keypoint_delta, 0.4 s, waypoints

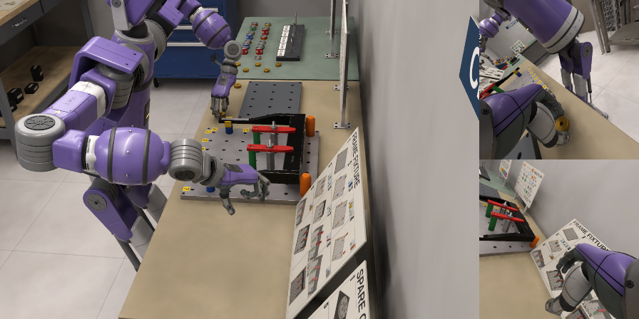R -27 760 969, 15 98 8, 88 -17 45, 62, tips 15 8 124, 23 85 125, 6 85 126, -10 41 66. L -120 922 1721, 0 100 0, 40 0 92, 32, tips 15 -23 124, 24 -71 125, 7 -70 125, -10 -40 66. Base. Camera 924, -3 55 83, 100 6 0

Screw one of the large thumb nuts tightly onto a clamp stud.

R500500500504499503496501498t500500500i500500500m500500500r500500499 L500505500491501481508501519t500494500i500508500m500502500r501500500 B500500500
